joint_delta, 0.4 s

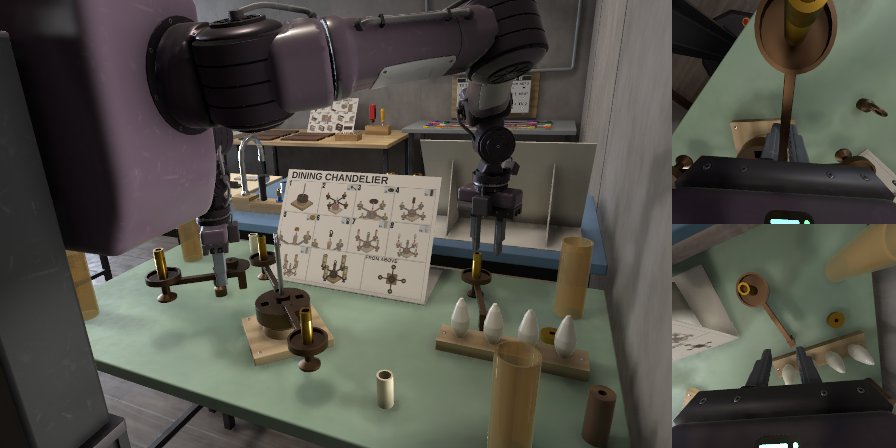R joints 102 56 -125 72 -68 14 -55, 527 -453 949, 0 0 -100, -31 -95 0, 34. L joints 89 19 -112 118 -71 -11 131, 317 41 914, 0 1 -100, 83 56 0, 11. Torso joints 804. Base. Camera -360 -500 1308, 87 36 -33, 37 -93 -5

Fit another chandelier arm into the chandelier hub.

R499499501501500499502500 L508372499439510535642489 T501 B500500500
